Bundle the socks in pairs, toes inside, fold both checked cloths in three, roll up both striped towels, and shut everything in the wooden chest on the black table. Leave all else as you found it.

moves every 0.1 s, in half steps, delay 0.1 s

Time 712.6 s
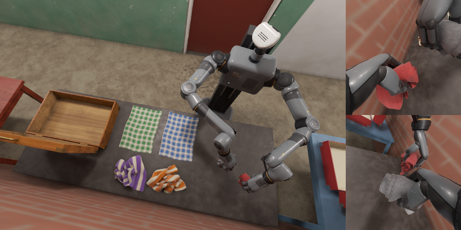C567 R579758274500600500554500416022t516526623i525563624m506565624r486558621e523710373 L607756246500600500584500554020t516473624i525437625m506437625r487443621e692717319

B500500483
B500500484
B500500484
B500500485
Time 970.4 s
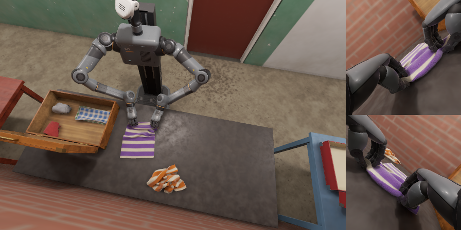C567 R428807355507589455513455412007t517533623i524557625m506555626r486558621e348726406 L464805350486589458527545585007t517467624i524442625m506446625r487446621e552725409

Rt500504501i500495500m500493499r500496500 Lt500494500i499506500m500507499r500505500
Ri499494500m500498499r500496500 Lt500499500i499507500m500502499r500505500
Rt500505500i499494499r500495500 Lt500499499i499508499
Rt500503499i500496499m500496498r501494500 Lt500494498i500506498m500504498
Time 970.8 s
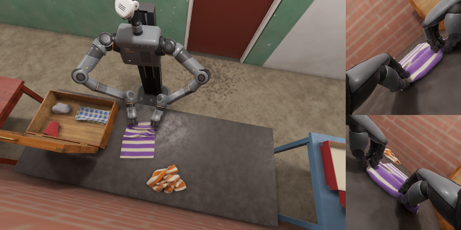C567 R428807355507589455513455412003t517534624i524553626m506553626r487553621e348726406 L464805350486589457527545585004t517467625i524446626m506447626r487451621e552725409

Rt502519493i499489495m500490496r501494500 Lt502479493i499511495m500509496
Rt504533485i498480491m500486494 Lt504464485i499519491m500513494r500501500
Rt506542477i498475487m500484492 Lt507455476i498524487m500516492
Lt507456476
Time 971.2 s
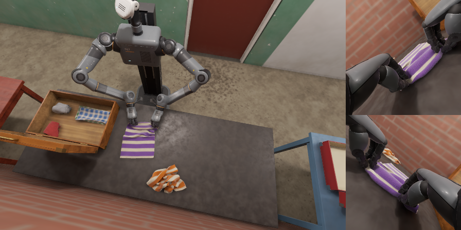C567 R428807355507589455513455412000t517536624i524551625m506551626r487549621e348726406 L464805350486589457527545585000t516464624i524448625m506448626r487452621e552725409

Rt506541477m500484491
Rt506541477i498475487 Lm500516491
Li498525486
hold
R499504502 L502506501
R500498510 L503502510t508458477
R499494520 L502496520
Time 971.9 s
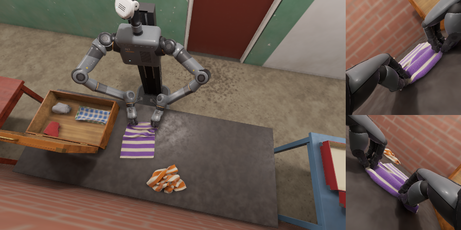C567 R428806355507589455513455412000t517537623i524551625m506551626r487548621e347726406 L464805351486589457527545585000t515463623i524447625m506448626r487453621e552725409

R500492523 L503494522500500500500
R499494520 L504494521
R502494514i498474487m500484491 L500494516m500517491
R501494508503500500500 L501494508503500500500
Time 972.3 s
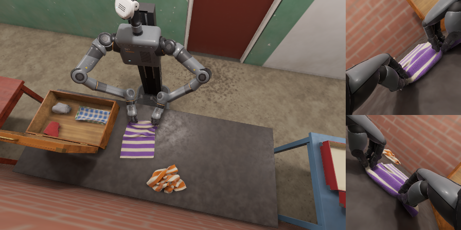C567 R428805360507589455513455412000t517537623i524551625m506551626r487548621e346726407 L465803355486589457527545585000t515462624i524447625m506447626r487453621e553725411

R497488500516500500500e491472498 L501488498514500498500
R495482493528500500500t507541477e488450496 L502482491528500497500
R494478488537500499500 L502478488535500497500
R495478483537500499500 L503478487537500499500
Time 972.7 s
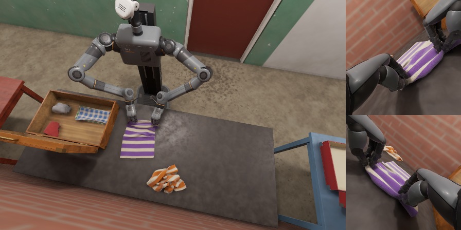C567 R428802359507596472512472405000t516537623i524551625m506551626r487547621e344718407 L465801354487596474528529592000t515462624i524447625m506448626r487453621e554718410

R495480481537498499500 L501478483537500499500i498525487
R493482479537498499500 L501480480538498497500
R493484477537500499500e501470496 L501484480538498497500e478442473
R493486474538500500500e522438485 L502488478538500497500e472440470
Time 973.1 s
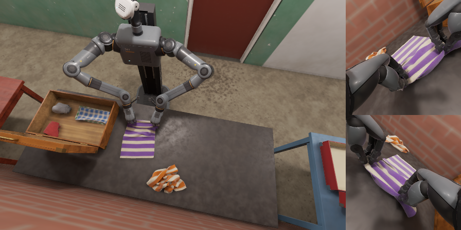C567 R427798355509600499513498401000t516537623i524551625m506551626r487547621e344708406 L465797352488599501528502596000t515462624i524448625m506448626r487453621e552707406

R494492472538500500500e540426475 L501490476537500499500e468444470
R495494471537500499500e544438476 L501494476535500497500
R497500472538500500500 L503498474537500496500
R494502472538500500500 L501502476537498496500
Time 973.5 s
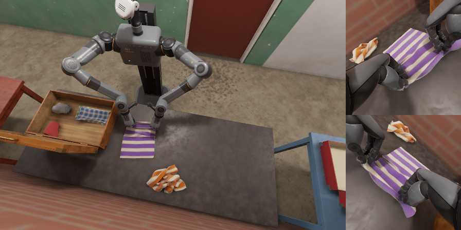C567 R426797350510596527513525404000t516538623i524551625m506551626r487547621e353695401 L465796347490596527528476593000t515462624i524448625m506448626r487453621e543696399

R494506472537500501500 L500506477538498497500
R496510476536500500500 L502510481538500497500
R498514480537500499500 L501512483538500497500i498525487
R497518485538500500500 L500516487538500497500
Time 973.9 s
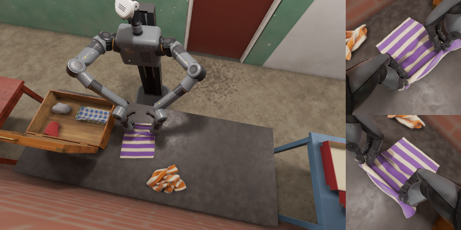C567 R426798346512585551513550414000t516538623i524551625m506551626r487547621e362697397 L465797344490585552527452583000t516462624i524448625m506448626r487453621e533695391

R496520489538500500500 L499520492537500496500
R498520493536500500500 L501522496535500497500
R500514497523498500500 L501514498521500499500
L502504501508500499500
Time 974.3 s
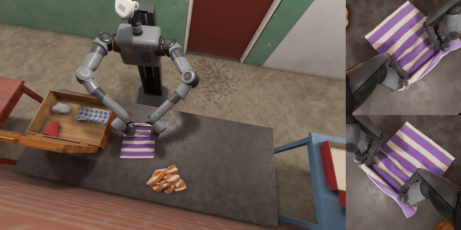C567 R426801344512570570514569429000t516538623i524551625m506551625r487547621e369708393 L465800343491570570527434570000t515463624i524449625m506448626r487453621e526704387

R499500502500500500500 Lt508458476
hold
R497500500
hold
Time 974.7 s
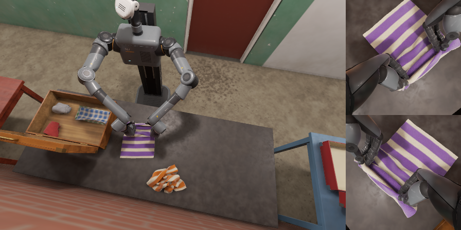C567 R426801345512570570514569429000t516538623i524551625m506551625r487547621e369709393 L465800343491570571526433569000t515463624i524449625m506448626r487453621e525704387

hold
hold
R498494499 L501496498
R498492493502500501500 L501494493
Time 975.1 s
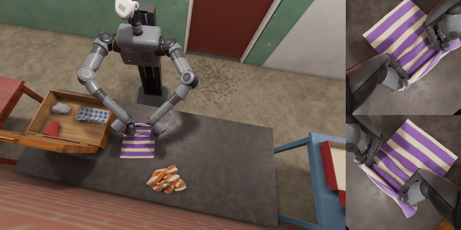C567 R426801345512570570514569429000t516538623i524551625m506551625r487547621e369708393 L465800343491570571526433569000t515463624i524449625m506448626r487453621e525704387

R498492486e514502496 L501494486
R499496482503500500500e519504495 L501496480503500500500e482502494
R499498476 L500498477
R497500475 L500498474503502500500
